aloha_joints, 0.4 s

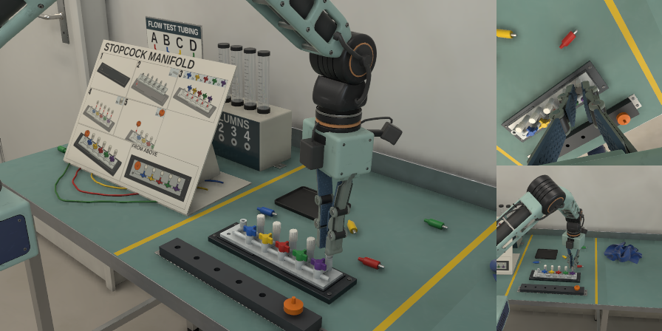R joints 65 50 40 94 -38 51 -168, 450 -323 75, -1 1 -100, -38 -93 -1, 12. Torso joints 347. Base. Camera -179 -740 520, 67 62 -40, 68 -73 -1
[1.141, 0.867, 0.696, 1.643, -0.670, 0.899, -2.937, 0.09, 0.347, 0.000, 0.000, 0.000]

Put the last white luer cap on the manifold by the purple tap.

[1.131, 0.881, 0.685, 1.637, -0.682, 0.887, -2.930, 0.00, 0.347, 0.000, 0.000, 0.000]
